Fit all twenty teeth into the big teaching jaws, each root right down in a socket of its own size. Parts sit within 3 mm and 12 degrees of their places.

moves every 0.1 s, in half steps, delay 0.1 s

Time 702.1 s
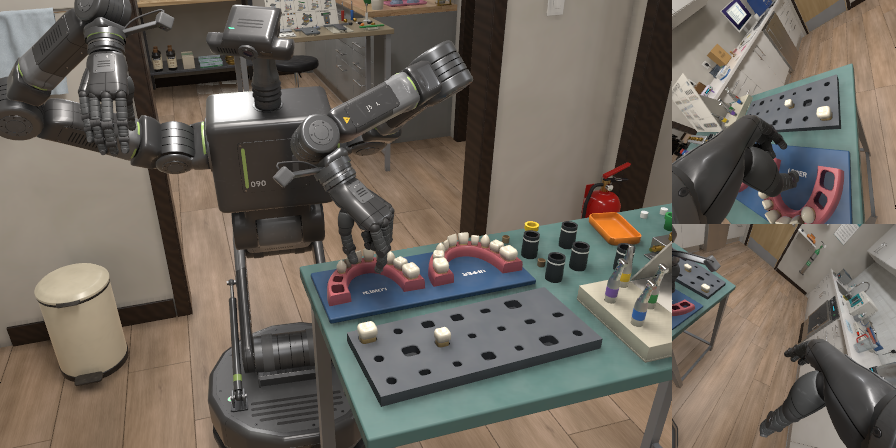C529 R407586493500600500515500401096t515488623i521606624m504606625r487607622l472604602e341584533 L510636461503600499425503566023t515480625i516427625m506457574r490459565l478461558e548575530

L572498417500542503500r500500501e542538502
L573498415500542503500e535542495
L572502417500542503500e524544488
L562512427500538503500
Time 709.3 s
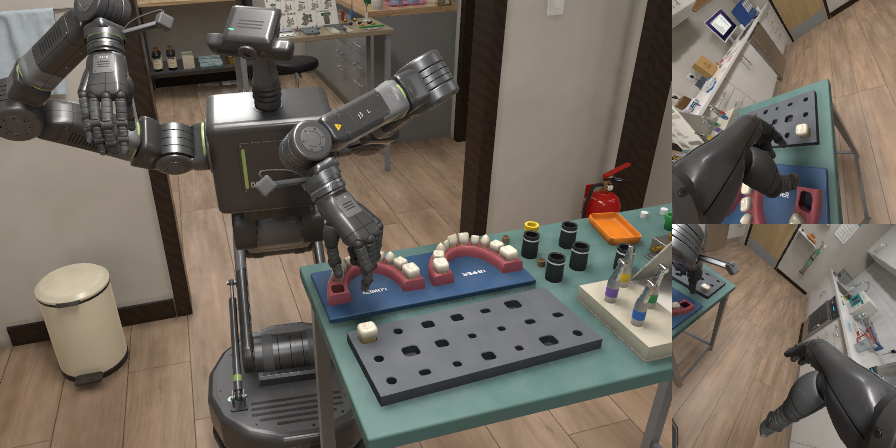C529 R407586493500600500515500401096t515488623i521606624m504606625r487607622l472604602e341584532 L502635449502600500433501574027t515482625i516424626m506456574r491460566l478460559e540577524

L524512432500556503500e531542488
L519524447500548503500e527542489
L512524467500532503500e518532491
L507516484498518501500e508518494
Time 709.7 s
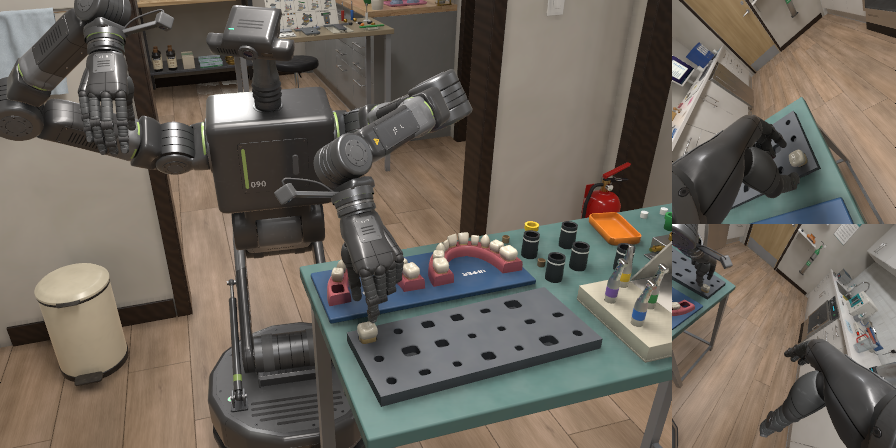C529 R407586493500600500515500401096t515488623i521606624m504606625r487607622l472604602e341584533 L506638435500600501466500594027t515482625i516424626m506456574r490460566l478460559e546585522

L503508495
hold
hold
hold
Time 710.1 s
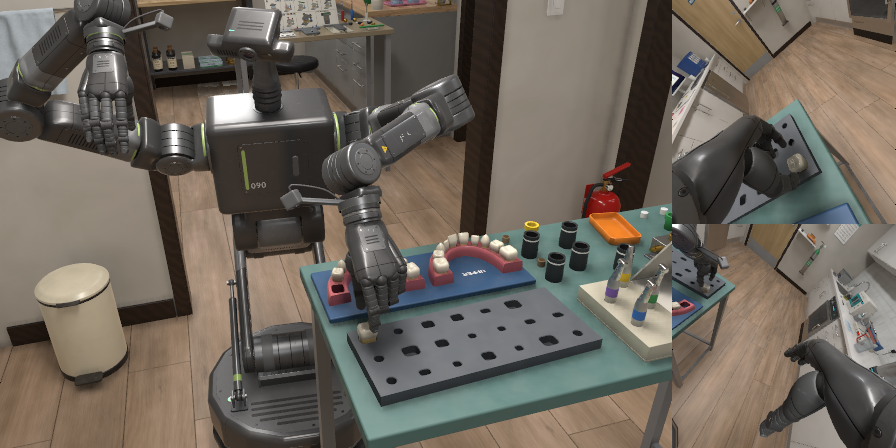C529 R407586493500600500515500401096t515488623i521606624m504606625r487607622l472604602e342584532 L507640433500600500470500596027t515482625i516424626m506456574r490460566l478460559e548587521

L501522504t500497500i499504500
L503542503t500495500i499506500
L501538502t500495500i500507500
L501518502t500495500i500508500
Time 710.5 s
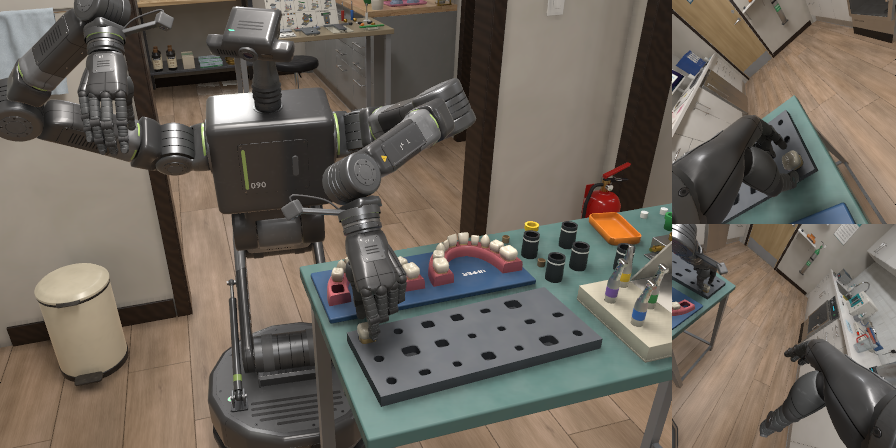C529 R407586493500600500515500401096t515488623i521606624m504606625r487607622l472604602e342584532 L507646434500600500470500595022t515479625i515428626m506456574r490460566l478460559e548589521

Lt500495500i500508500
Lt500495500i500507500
Lt500495500i501508500
Lt500498500i500503499
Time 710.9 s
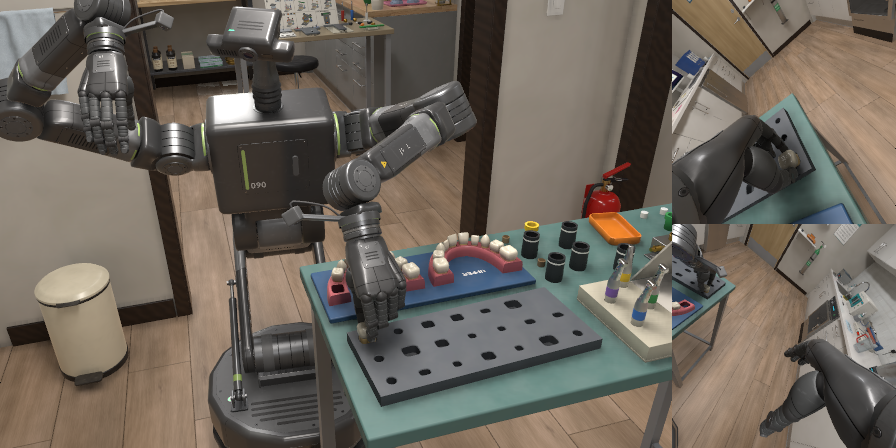C529 R407586493500600500515500401096t515488623i521606624m504606625r487607622l472604602e342584532 L507647434500600500470500595013t515474625i515435626m506456574r490460566l478460559e549590520

Lt500496499i501507498m500500499
Lt501491497i502511496m500500497r500500498l501500498
Lt501487496i502513496r500500497
L501496502m500500497l501500497
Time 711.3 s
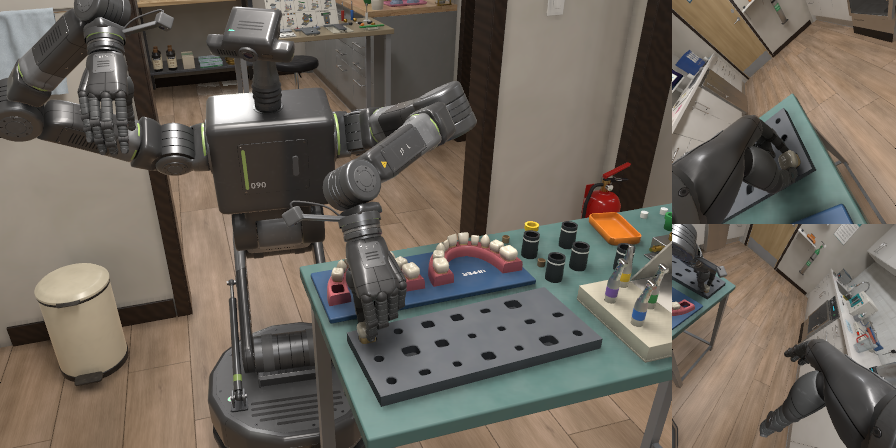C529 R407586493500600500515500401096t515488623i521606624m504606625r487607622l472604602e342584532 L507647434500600500470500595012t515473624i516438626m506456573r491460565l479460558e549590520

L501482502m500500497r500500497
L501464504m500500497r499500497l500500498
L499448506500492500500m500500497l500500498
L500444510500480500500m500500497r500500497l500499498e477470503
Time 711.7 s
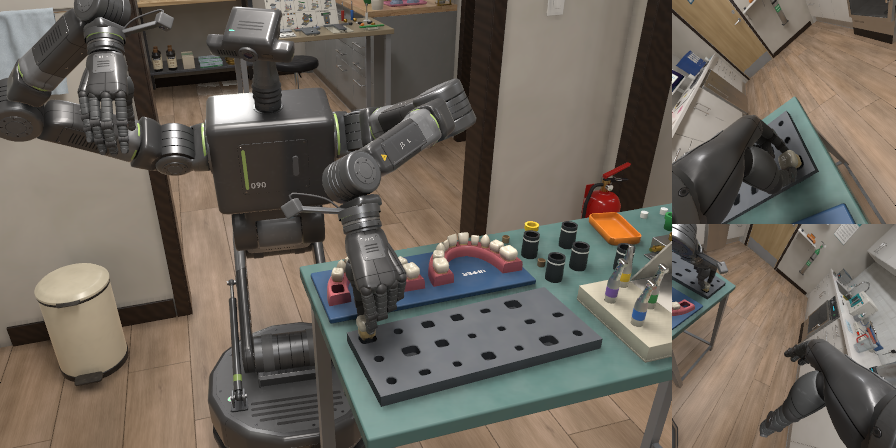C529 R407586493500600500515500401096t515488623i521606624m504606625r487607622l472604602e342584532 L507643434500600500470500595011t515473624i515438626m506456569r490460561l479460555e548589521

L495446517500464500500e464462503
L491454528500452500500m500500497r500499497l500499498
L487470541500442500500
L483482549500438500500m500500497l500499498
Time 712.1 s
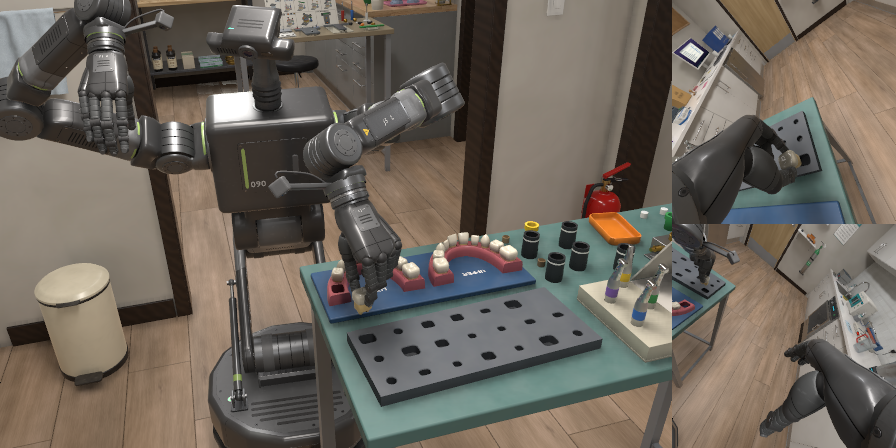C529 R407586493500600500515500401096t515488623i521606624m504606625r487607622l472604602e341584533 L505633438500600500445500583011t515473624i515438626m507456566r490459558l478459553e542582522

L481492553502436499500
L481496556502436499500m500499498r500499499l500499498e449484495
L481498556501436502500e453486496
L481498556501436502500e452492492
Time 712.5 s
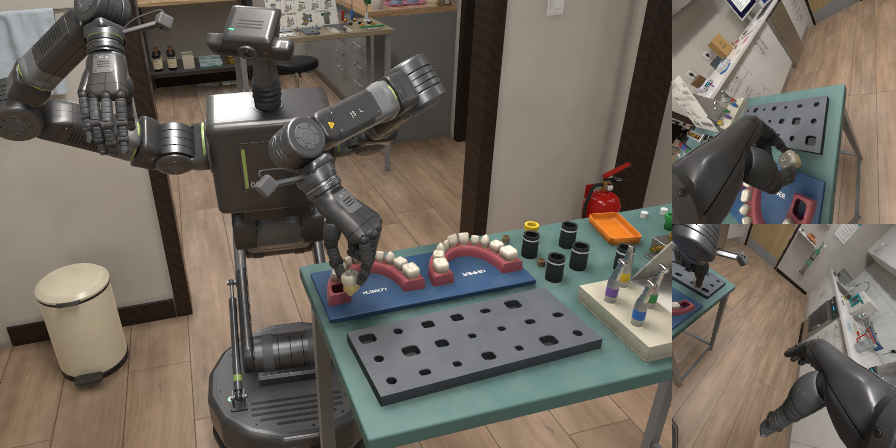C529 R407586493500600500515500401096t515488623i521606624m504606625r487607622l472604602e341584533 L501631448500600499413500550012t515473624i515438626m507455563r490459557l478458551e534578521

L483498555502438499500r500499499e458498493
L484500554502438499500e461500493
L486502547503444500500
L489502537501452502500
